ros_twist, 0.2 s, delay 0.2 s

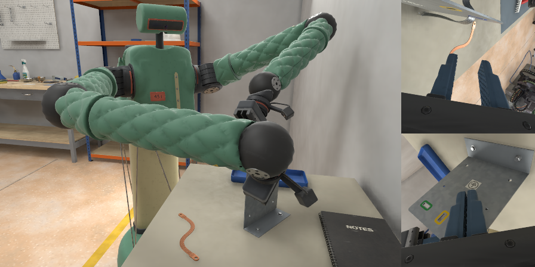R 907 -2 127, -54 52 -66, 22 -67 -71, 1. L 797 -9 173, 41 -59 -69, 22 -67 71, 28. Camera 1348 -366 409, -88 39 -28, 41 91 0

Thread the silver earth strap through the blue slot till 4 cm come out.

right_twist: {linear: {x: 0.000, y: 0.000, z: 0.000}, angular: {x: 0.00, y: 0.00, z: 0.00}}
right_gripper: {position: 0.000}
left_twist: {linear: {x: 0.000, y: 0.000, z: 0.000}, angular: {x: 0.00, y: 0.00, z: 0.00}}
left_gripper: {position: 0.028}
